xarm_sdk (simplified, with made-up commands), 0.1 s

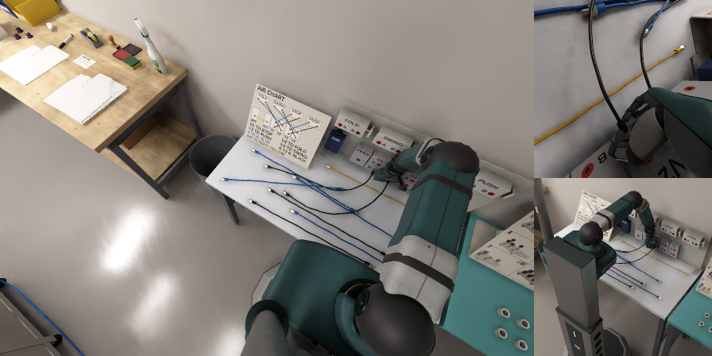R 665 -53 903, 35 -59 -72, -1 77 -64, 10, tips 17 29 106, 18 64 107, 7 45 63. Base. Camera -6 204 1846, 38 22 -90, 50 -86 0
arm.set_servo_cartesian([665.2, -52.9, 903.4, -138.7, 15.5, -166.0])
arm.set_gripper_position(91)
arm.move_thumb(17.2, 28.9, 105.7)
arm.move_index(18.3, 63.7, 107.0)
arm.move_middle(6.6, 44.8, 63.3)
base.move(0.0, 0.0, 0.0)

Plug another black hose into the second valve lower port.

arm.set_servo_cartesian([665.5, -53.0, 903.6, -138.7, 15.5, -165.9])
arm.set_gripper_position(124)
arm.move_thumb(17.2, 26.9, 106.7)
arm.move_index(17.1, 67.0, 107.6)
arm.move_middle(6.6, 43.8, 71.3)
base.move(0.1, 0.0, 0.0)
